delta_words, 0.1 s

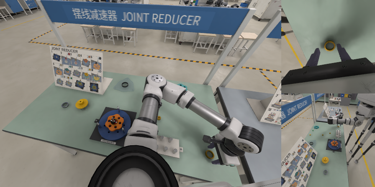R 348 583 121, 0 100 1, 12 -1 99, 57. Base. Head -9 49. Camera 1420, 0 75 66, 100 0 0

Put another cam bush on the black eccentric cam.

R down 2 away 2 tipaway 0
